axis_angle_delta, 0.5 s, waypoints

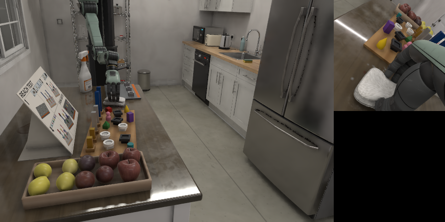R 706 443 961, 10 3 -99, 93 35 10, 49, tips 20 17 149, 27 85 151, 5 84 151, -16 84 146. Base. Camera 2005 957 1462, -91 -14 -39, -17 98 4

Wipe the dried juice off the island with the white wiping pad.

position: -0.5 3.3 -2.9; gripper: 3.6; thumb: -0.1 0.8 -0.1; index: 0.0 -0.3 -0.1; middle: 0.0 -0.2 0.0; ring: 0.0 -0.2 0.0
base: 0.0 0.0 0.0
